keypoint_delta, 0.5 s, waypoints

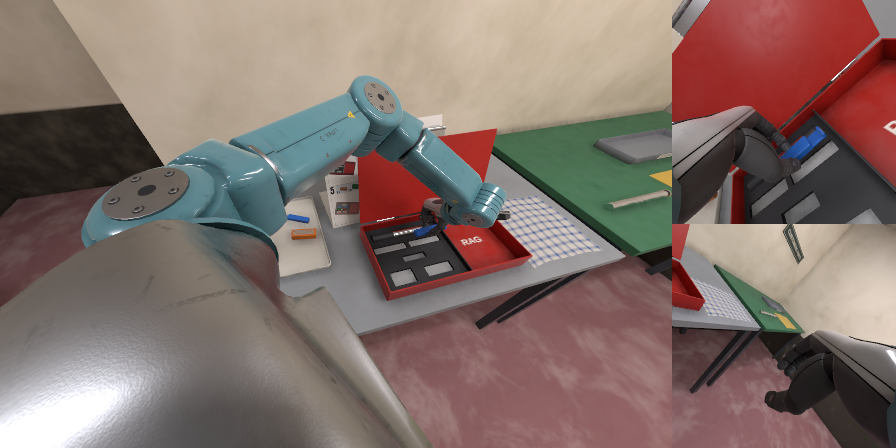R 539 407 -28, 27 94 21, 73 -34 59, 37, tips 15 21 124, 21 73 125, 4 73 125. L 267 498 418, -1 100 0, 26 0 -97, 5, tips 18 -33 124, 17 -61 126, 6 -45 63. Base. Head 57 49. Camera 581, 0 75 66, 100 0 0

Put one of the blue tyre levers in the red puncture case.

R500500500496502498503498504t500500500i500500500m500501500 L499534500501500505503500495t502480493i502520492m500500500 B500500500 E499500
